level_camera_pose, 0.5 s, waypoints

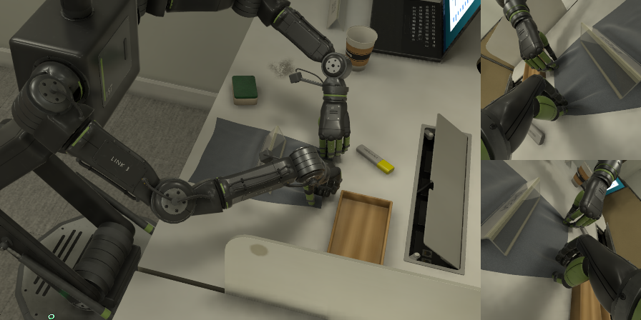R 246 1255 1178, 10 99 -2, 42 -2 91, 21, tips 14 24 124, 21 62 125, 4 59 125, -12 59 122, -28 61 109. L 285 1254 1325, 8 100 -4, 11 3 99, 0, tips 14 -36 126, 20 -49 125, 3 -47 126, -13 -46 122, -28 -49 109. Base. Camera 2020, 4 70 72, 100 -5 0
R562814545510599498542498591021t500500500i500500500m500500500r500500500l500500500 L571814581508600496511503599000t500500500i500500500m500500500r500500500l500500500 B500500500

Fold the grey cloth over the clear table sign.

R562815546510599498542497591001t501512500i500491500m500490500r500490500l500492500 L571815581507600496511503599000t502484495i499507497m501503498l500499500
